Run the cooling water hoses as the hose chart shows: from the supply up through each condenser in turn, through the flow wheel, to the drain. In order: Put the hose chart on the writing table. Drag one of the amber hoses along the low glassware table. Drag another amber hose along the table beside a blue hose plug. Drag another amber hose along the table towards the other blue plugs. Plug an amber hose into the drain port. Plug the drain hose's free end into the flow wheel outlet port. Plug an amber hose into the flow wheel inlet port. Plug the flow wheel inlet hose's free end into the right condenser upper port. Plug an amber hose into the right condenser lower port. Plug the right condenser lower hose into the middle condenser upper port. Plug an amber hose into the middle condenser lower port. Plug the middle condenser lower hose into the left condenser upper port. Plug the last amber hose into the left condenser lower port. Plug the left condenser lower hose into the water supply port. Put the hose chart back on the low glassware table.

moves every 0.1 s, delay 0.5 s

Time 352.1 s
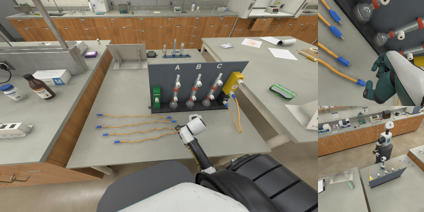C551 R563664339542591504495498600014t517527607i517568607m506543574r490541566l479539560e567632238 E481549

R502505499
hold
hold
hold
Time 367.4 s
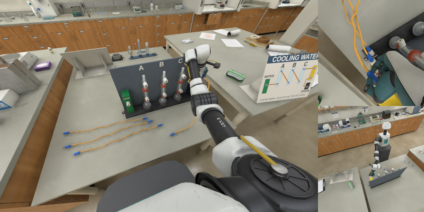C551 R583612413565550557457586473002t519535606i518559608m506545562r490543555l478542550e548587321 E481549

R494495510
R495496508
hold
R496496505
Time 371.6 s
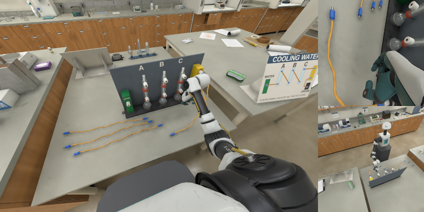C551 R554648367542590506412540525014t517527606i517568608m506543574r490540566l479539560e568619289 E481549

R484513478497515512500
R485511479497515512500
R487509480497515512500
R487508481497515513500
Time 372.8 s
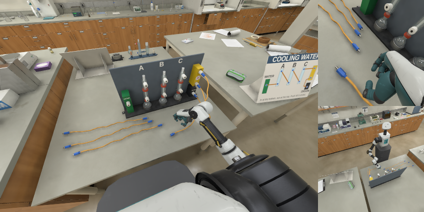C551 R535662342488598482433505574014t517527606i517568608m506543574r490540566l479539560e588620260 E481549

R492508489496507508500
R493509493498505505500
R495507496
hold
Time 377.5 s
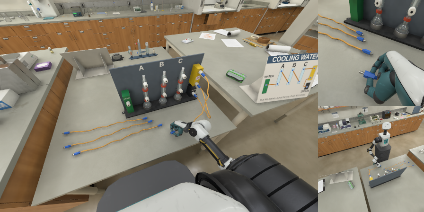C551 R525669329457588478455500589003t517533607i518558607m506544565r491540559l479540553e587622244 E481549

R499494501499501500500r500502499l500501499
R500486504497502500500
R501481509495504501500
R502481514492508501500
R504483519490511501500
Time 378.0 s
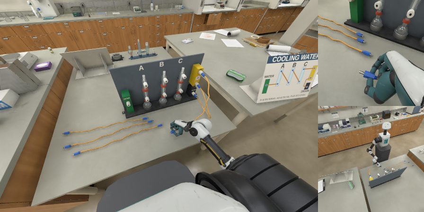C551 R525669330457588478455500589003t517533607i518558607m506545563r490541557l478541551e588622245 E481549

R505484523488512502500
R505486524487513502500
R506487524487514502500
R506487524488515501500
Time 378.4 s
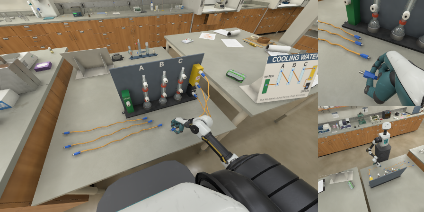C551 R526662334454585474462508592003t517533607i518558607m506545563r490543556l478542551e591620249 E481549

R506486523488515501500
R506485522489515502500
R507485522489514502500
R507485522489514502500
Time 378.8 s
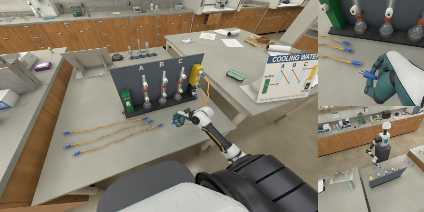C551 R528657342447579469478522595003t517533607i518558607m506545563r490543556l478542551e591619259 E481549

R507484522489515502500
R508483521489516502500
R508482521489515502500
R508481520490515502500
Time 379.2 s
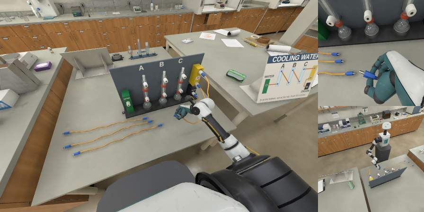C551 R531651352438572469497538593003t517533607i518558607m506545563r490543556l478542551e589617267 E481549

R508481519490515502500
R509480518490515502500
R509480518490516502500
R510479518490516502500
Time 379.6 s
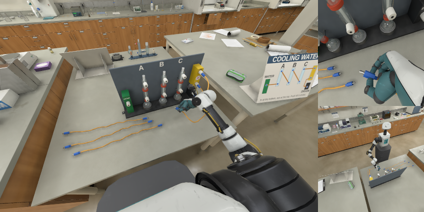C551 R534645361429564472515553584003t518533607i518558607m506545563r490543556l478542551e588615276 E481549

R510479517490516503500
R510478516490515503500
R510478515490516503500
R510477515490516503500
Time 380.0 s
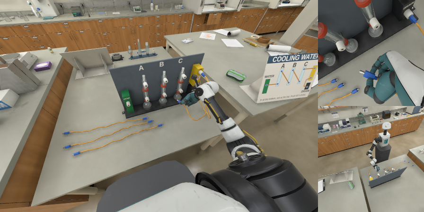C551 R538637370421558480531565570003t518533607i518558607m506545563r490543556l478542551e586612283 E481549

R511477515490516502500
R511476515491515502500
R510476516491515503500
R508478516491514503500
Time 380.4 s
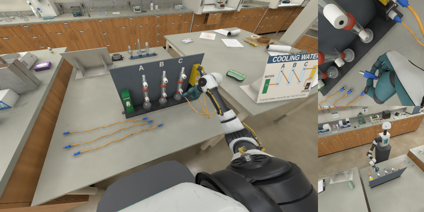C551 R542628377415552491542576551003t517533607i518558607m506545563r490543556l478542551e585607290 E481549

R506481517492513503500
R502486516495509502500
R498490514497505501500
R496494509498502500500
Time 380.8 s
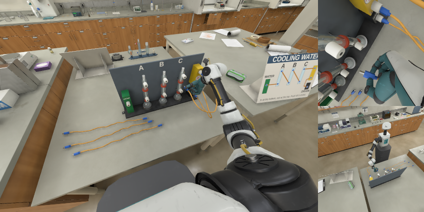C551 R547619385413549504547583529003t517533607i518558607m506545563r490543556l478542551e583603298 E481549

hold
hold
hold
hold
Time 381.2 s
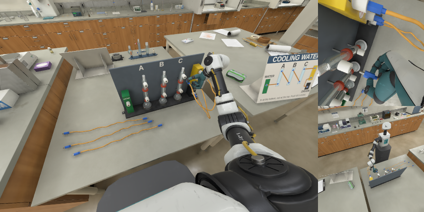C551 R548613392412546512547587515003t517533607i518558607m506545563r490543556l478542551e576599305 E481549

R499498499
R499497498
hold
hold
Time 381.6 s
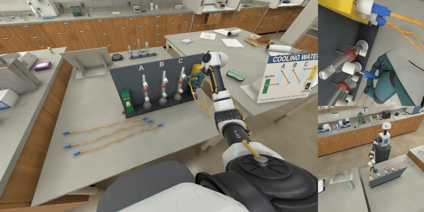C551 R548613393412546512548587514003t517533607i518558607m506545563r490543556l478542551e574598307 E481549

hold
hold
R500498499
R500498501499499499500
R500498503498497499500
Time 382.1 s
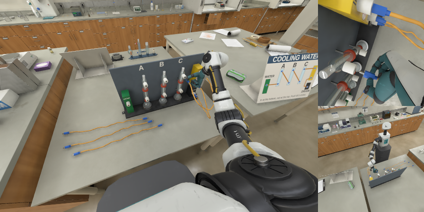C551 R547613393412547512548587514003t517533607i518558607m506545563r490543556l478542551e574598307 E481549

R498498503
R497498503499499500500
R498498503
R498497503
R497498503
R497498503
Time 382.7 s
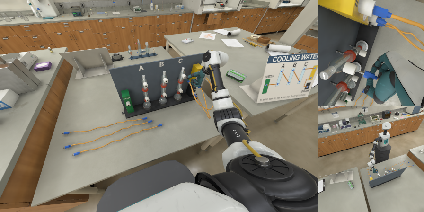C551 R548613394412547509548587514003t517533607i518558607m506545563r490543556l478542551e572597309 E481549

R496497504t502511493i502490495
R496497505t503513492i503488494
R495497507t504515491i503486492
R494496508t504516491i501484490
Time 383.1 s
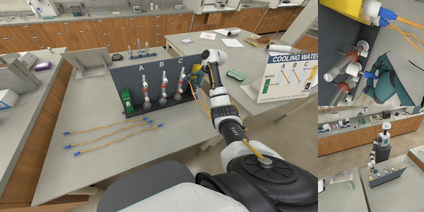C551 R547613396412547508548587513003t517533607i518558607m506545563r490543556l478542551e569595311 E481549

R494496506t505516492i498482488
Rt508518491i502480487
hold
hold
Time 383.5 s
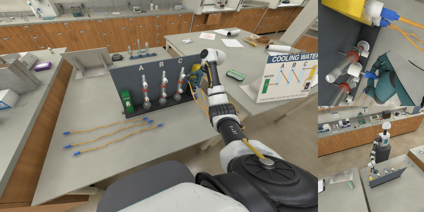C551 R546613398412547508548587513000t515535604i524557608m506545563r490543556l478542551e567594313 E481549

hold
hold
hold
hold
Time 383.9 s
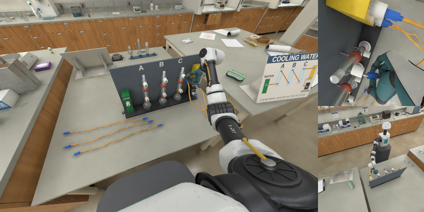C551 R546613399412547508548587513000t512536604i519557607m506545563r490543556l478542551e566594314 E481549

hold
Rt510518491
R498499500
R498501497
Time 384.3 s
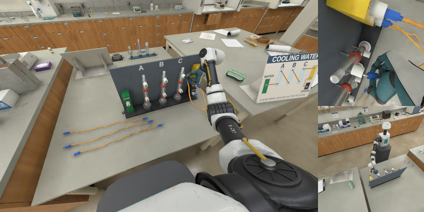C551 R546613399412547508548587513000t512536604i519557607m506545563r490543556l478542551e566594314 E481549

R499502496
R500502495
hold
Rt507518491i504482488
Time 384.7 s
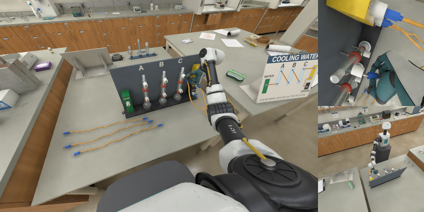C551 R546613399412547508548587513000t512536604i519557607m506545563r490543556l478542551e566594314 E481549

Rt506514494i503486491m500501499r500501499
Rt505509496i502490494m500501498l500500499
Rt503509496i502491495m500501499
hold
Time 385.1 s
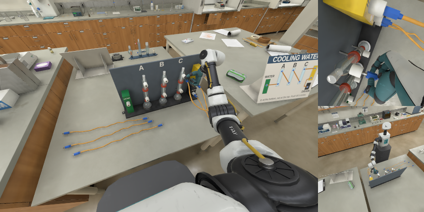C551 R546614397412547508548587514001t517534606i519557608m506545563r490543556l478542551e568596311 E481549

Rl500500501
hold
Rm500499501r500500501
hold
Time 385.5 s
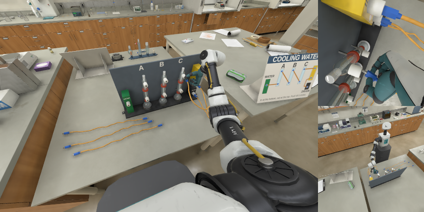C551 R546614397412547508548587513003t520533607i519557607m506546562r490543555l478542550e568596312 E481549

Rt501509496l501500500
Ri501491494
hold
hold
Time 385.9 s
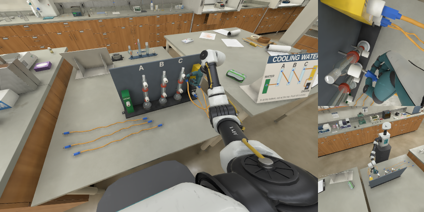C551 R546614397412547508548587513003t520533607i519557607m506546562r490544555l478542551e568596311 E481549

hold
hold
hold
hold
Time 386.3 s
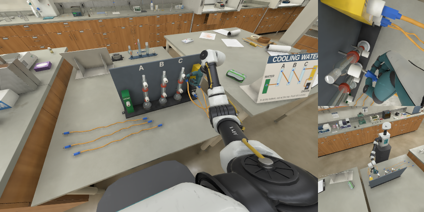C551 R546614397412547508548587514003t520533607i518557607m506545563r490543556l478542551e568596311 E481549

hold
hold
Rt500510496i502491495
R499498498500499500500
